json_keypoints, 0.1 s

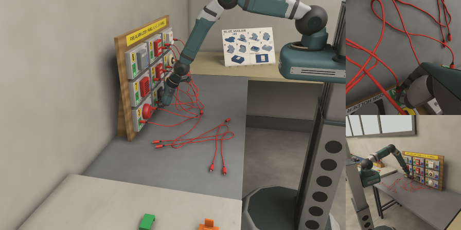R 705 85 883, 74 -41 -53, -10 71 -69, 1, tips 16 37 124, 16 60 126, 7 45 63. Base. Camera 155 1236 1442, 34 -83 -45, -93 -36 -4
{"arm": {"points": [615.3, 134.3, 946.1, 705.6, 77.7, 890.0, 703.6, 92.4, 875.7], "thumb": [16.5, 36.6, 123.9], "index": [15.7, 59.5, 126.1], "middle": [7.0, 44.9, 62.8]}, "base": [0.0, 0.0, 0.000]}

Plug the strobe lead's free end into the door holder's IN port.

{"arm": {"points": [616.6, 134.0, 945.7, 707.1, 76.8, 890.4, 705.0, 92.5, 875.1], "thumb": [17.0, 34.5, 123.9], "index": [15.1, 61.5, 126.0], "middle": [6.9, 44.9, 63.5]}}
